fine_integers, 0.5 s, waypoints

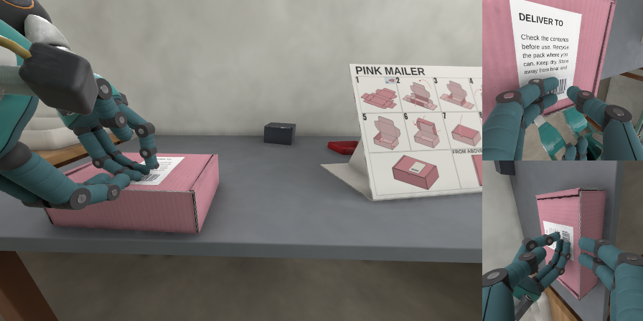R 406 61 138, 74 -27 -62, -58 22 -79, 40, tips 0 -29 146, 12 27 147, -12 28 147. L 483 54 95, -18 -52 -84, -29 -79 54, 10, tips 0 14 146, 12 -13 147, -12 -14 147. Base. Camera 189 -25 202, 90 -26 -36, -28 -96 0
40603,6074,13820,-13949,20063,-9740,3983,0,-2942,14601,1152,2747,14658,-1151,2757,14693,48279,5442,9502,25319,-4422,-1191,1016,0,1394,14572,1151,-1289,14743,-1151,-1376,14750,0,0,0

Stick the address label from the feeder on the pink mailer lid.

37795,-2797,16152,-15232,21991,-7352,5964,0,-3895,14581,1151,3755,14637,-1151,3759,14675,49259,12116,15895,25271,-4427,-1265,4574,0,3142,14575,1151,-3076,14698,-1151,-3149,14710,0,8,6
